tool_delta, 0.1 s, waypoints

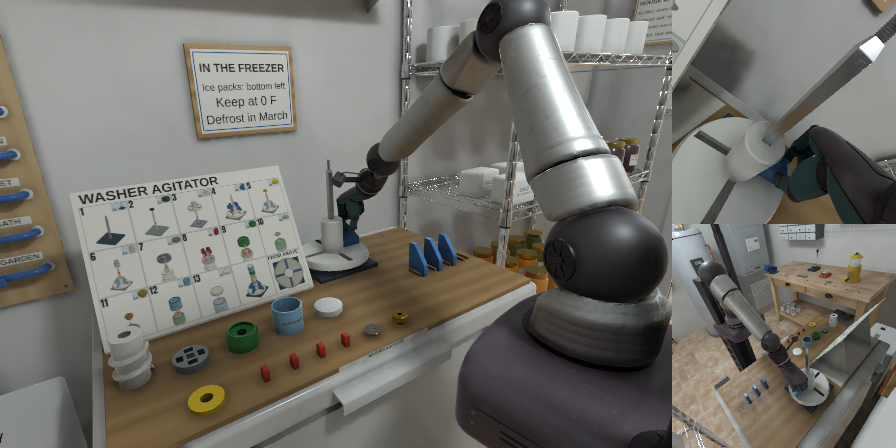R 21 339 931, -3 100 4, -52 -5 85, 0, tips 15 37 124, 16 58 125, 7 45 63, -10 42 56, -22 42 51. Base. Camera 432, -1 33 95, 100 4 0

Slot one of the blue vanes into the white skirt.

R500498501497500499500t502516494i503484494m500499501r500500500l500500500 B499500500
